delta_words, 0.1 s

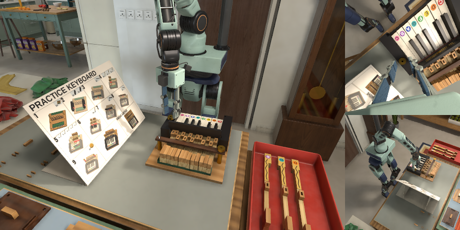R -7 464 763, 1 100 -1, 76 -1 -65, 40. Base. Camera 579, 0 54 84, 100 0 0

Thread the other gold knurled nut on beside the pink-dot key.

R down 15 away 1 tipaway 0
